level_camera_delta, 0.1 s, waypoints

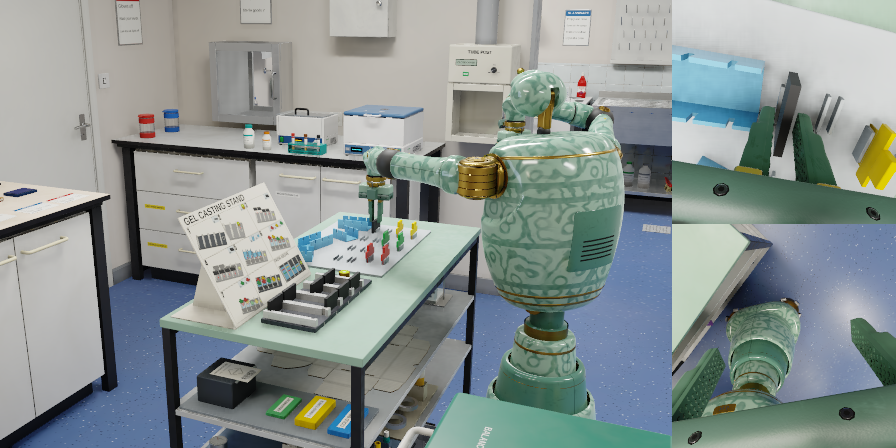R 598 505 2465, 0 100 0, 86 0 50, 110. L 137 688 2457, 1 100 1, 91 0 -41, 18. Base. Camera 741, 0 28 96, 100 0 0

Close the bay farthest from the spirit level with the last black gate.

R500500500 L501508500500501501500 B500501500
